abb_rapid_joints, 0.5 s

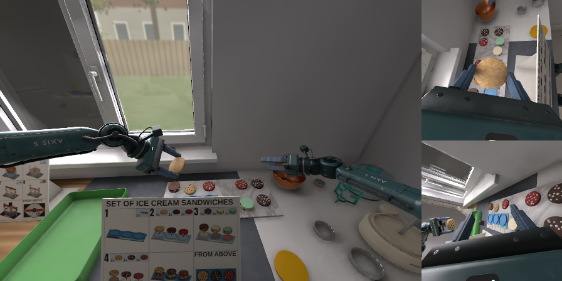R joints 62 64 -73 81 -29 37 -28, 594 -285 246, 57 75 -33, 32 -58 -75, 80. L joints 110 47 -113 101 -56 38 -64, 523 90 315, 26 -67 -70, -92 4 -38, 69. Torso joints 465. Base. Head -4 28. Camera 120 -6 621, 88 -6 -47, -7 -100 0
T_ROB_R: MoveAbsJ [61.6,64.4,-72.9,80.9,-29.2,36.7,-28.5], vmax, fine, tool0;
T_ROB_R: g_MoveTo 79.6;
T_ROB_L: MoveAbsJ [110.1,46.8,-113.2,100.7,-55.7,37.6,-63.7], vmax, fine, tool0;
T_ROB_L: g_MoveTo 69.0;
Set_torso [464.9];
Set_base [0.0,0.0,0.0];
Set_head [-3.9,27.9];

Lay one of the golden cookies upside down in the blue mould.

T_ROB_R: MoveAbsJ [76.3,52.0,-96.8,68.0,-58.0,26.4,-7.2], vmax, fine, tool0;
T_ROB_L: MoveAbsJ [105.7,30.3,-125.3,79.0,-57.6,46.7,-50.5], vmax, fine, tool0;
T_ROB_L: g_MoveTo 66.5;
Set_torso [464.0];
